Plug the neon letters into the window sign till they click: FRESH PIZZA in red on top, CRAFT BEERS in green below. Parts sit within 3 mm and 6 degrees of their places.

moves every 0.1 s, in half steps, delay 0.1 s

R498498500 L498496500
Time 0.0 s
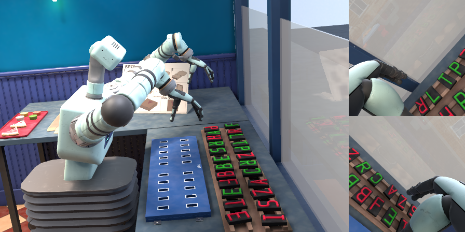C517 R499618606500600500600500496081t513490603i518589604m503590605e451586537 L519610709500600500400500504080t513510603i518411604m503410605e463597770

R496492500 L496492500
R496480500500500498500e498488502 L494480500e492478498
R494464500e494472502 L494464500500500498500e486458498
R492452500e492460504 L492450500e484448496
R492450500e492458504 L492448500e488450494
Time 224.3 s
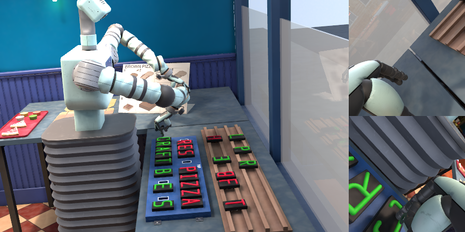C517 R471675726500600500400500499000t517537567i515539604m505536563e479611662 L494649803501600500400501498080t513509604i518413605m503411605e416562829

Rt499494523i498524504m500502517
Rt497475536i500539503m499520535
Rt496456529i501544498m498547537
Rt497459514i504531496m499545524
Ri504516496m500531508
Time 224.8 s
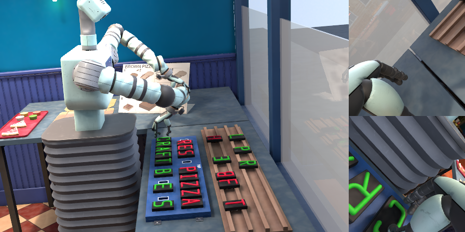C517 R471675726500600500400500499052t514507605i514578607m503565603e479611662 L494649803501600500400501498080t513509604i518413605m503411605e416562829

Rt499489498m500516500
hold
hold
R508492488500510500500t500501500i500503499m500501500
R522488474500524500500t500501500
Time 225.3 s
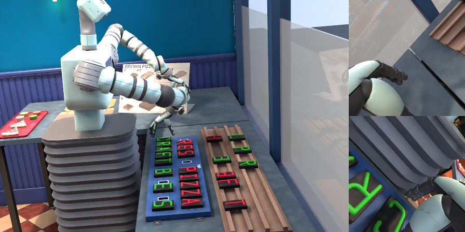C517 R471675726500600500400500499081t513490603i518585606m503589605e479611662 L494649803501600500400501498080t513509604i518413605m503411605e416562829

R543486455500548500500
R561484435500570502500
R571486423500580502500
R575490421500582500500e504490380
R575494423500584500500
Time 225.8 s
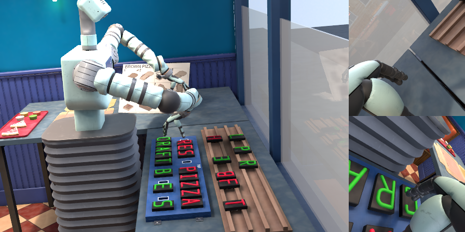C517 R487671711500600500416500554081t513491603i518586605m503589605e484610638 L494649803501600500400501498080t513509604i518413605m503411605e416562829

R575496425500584500500
R575498423500582500500
R575498423500582500500
R575500421500584500500
R573498423500584498500e481474438
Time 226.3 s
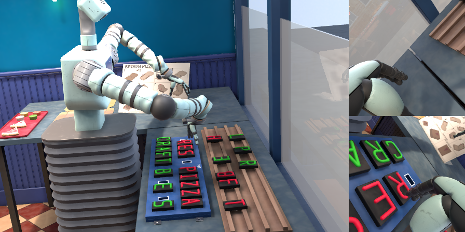C517 R508671690499600500481500598081t513491603i518586605m503589605e479608610 L494649803501600500400501498080t513509604i518413605m503411605e416562829

R573498423498582498500
R575498423500582500500
R575498423500584500500
R575498423498584498500
R575498423498584498500
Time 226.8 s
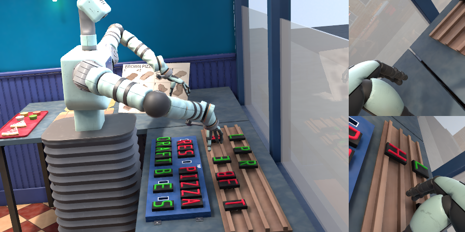C517 R529671669499600500557501582081t513491603i518586605m503589605e475601597 L494649803501600500400501498080t513509604i518413605m503411605e416562829

R575498423500584498500
R575500423498584498500
R575502425498584500500
R567506433498574498500
R557508445498562498500
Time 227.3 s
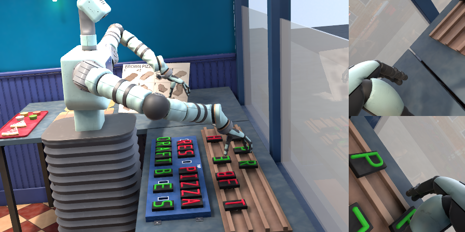C517 R550672648499600501598501519081t513491603i518586605m503589605e474603597 L494649803501600500400501498080t513509604i518413605m503411605e416562829

R537508465498542500500
R516506482498524500500
R504504492
hold
hold
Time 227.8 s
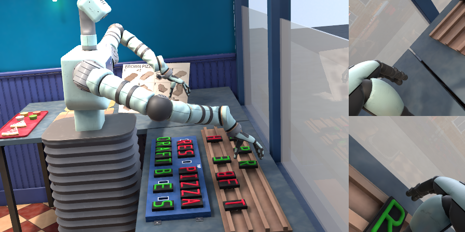C517 R558674641499600500600501491081t513491603i518586605m503589605e476606602 L494649803501600500400501498080t513509604i518413605m503411605e416562829

hold
hold
R498508500500500498500
R496518500
R496520498
R496520498
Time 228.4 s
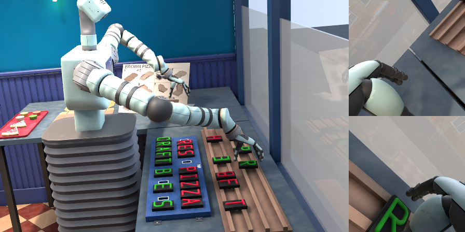C517 R557677641500600500600500491081t513491603i518586605m503589605e476607603 L494649803501600500400501498080t513509604i518413605m503411605e416562829

R498514500
R498506498
hold
R498498500
hold
hold
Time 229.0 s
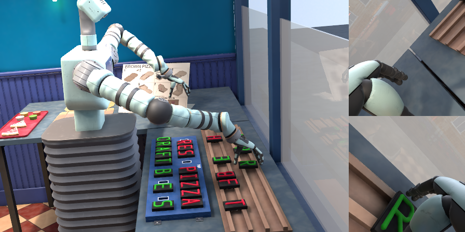C517 R557680642500600500600500491081t513491603i518586605m503589605e476609604 L494649803501600500400501498080t513509604i518413605m503411605e416562829

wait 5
R496498498t500510501i500496500m500495500
R496500498t500514501i500490500m500489500
Rt500508501i500491500m500488500
Rt500501500i500503499m500498500
Rt500517501i500495502m500498500
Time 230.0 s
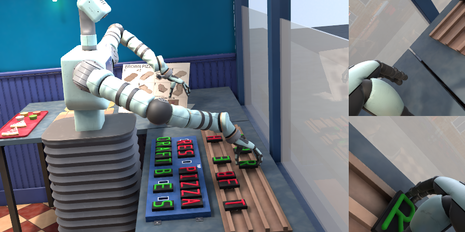C517 R557681641500600500600500491071t513498604i518581605m503581605e476610604 L494649803501600500400501498080t513509604i518413605m503411605e416562829

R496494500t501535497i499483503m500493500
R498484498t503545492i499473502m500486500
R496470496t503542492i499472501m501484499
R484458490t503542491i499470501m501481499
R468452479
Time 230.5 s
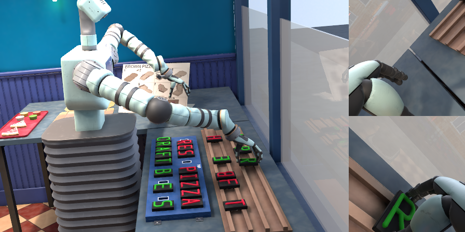C517 R557678641500600500600500491068t513503605i517583606m503583605e476608603 L494649803501600500400501498080t513509604i518413605m503411605e416562829

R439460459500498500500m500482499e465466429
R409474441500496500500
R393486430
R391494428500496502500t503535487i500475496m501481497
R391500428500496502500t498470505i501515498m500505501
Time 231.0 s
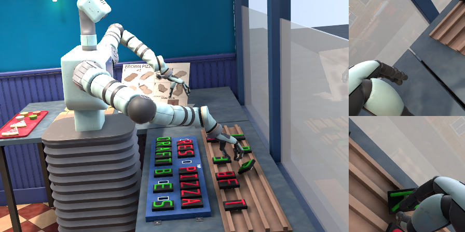C517 R536669628501600500600499493009t515540598i516556607m503566604e463600583 L494649803501600500400501498080t513509604i518413605m503411605e416562829

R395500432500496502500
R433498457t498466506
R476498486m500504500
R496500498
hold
